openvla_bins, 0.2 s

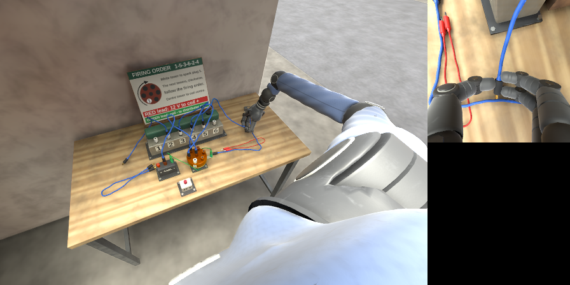R 196 -93 1198, -36 61 70, -6 -77 63, 8, tips 0 -17 158, 15 12 160, -15 15 160. Base. Head -38 50. Camera 899, 0 -64 -77

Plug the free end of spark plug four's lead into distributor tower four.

125 131 114 135 129 136 0 128 132 125 128 124 126 128 124 126 128 128 128 128 128
